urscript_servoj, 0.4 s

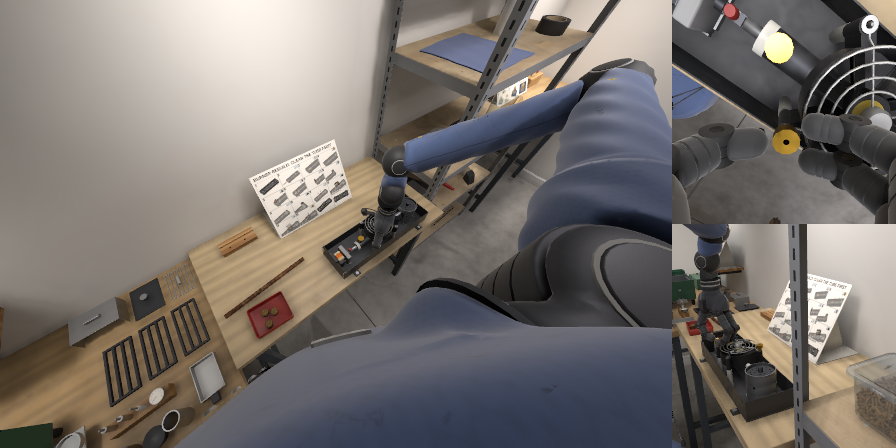R joints 89 66 -122 128 -64 -20 -167, 483 -384 954, 0 0 -100, 72 -70 0, 24, tips 0 -24 158, 15 22 161, -15 23 161. Torso joints 918. Base. Head -24 55. Camera 122 -38 1723, 52 -23 -82, -41 -91 0
servoj([1.5603, 1.1438, -2.1323, 2.2423, -1.1118, -0.3540, -2.9214])
rq_move(215)
set_thumb([0.000, -0.024, 0.158])
set_index([0.015, 0.022, 0.161])
set_middle([-0.015, 0.023, 0.161])
set_torso([0.918])
set_base([0.000, 0.000, 0.0000])
set_head([-0.4173, 0.9567])

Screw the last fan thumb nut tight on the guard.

servoj([1.5606, 1.1438, -2.1307, 2.2417, -1.1117, -0.3508, -2.9234])
rq_move(229)
set_thumb([0.000, -0.019, 0.159])
set_index([0.015, 0.016, 0.161])
set_middle([-0.015, 0.017, 0.161])
set_base([0.000, 0.000, 0.0001])
